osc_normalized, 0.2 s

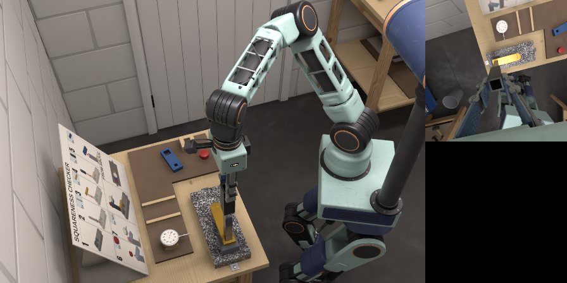R 348 275 318, 0 0 -100, 45 -89 0, 29. Base. Camera 242 964 1295, 13 -64 -75, -99 -16 -3

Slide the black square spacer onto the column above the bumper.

[-0.002, -0.010, -0.049, 0.011, -0.008, 0.004, 1.00, 0.000, 0.000, 0.000]
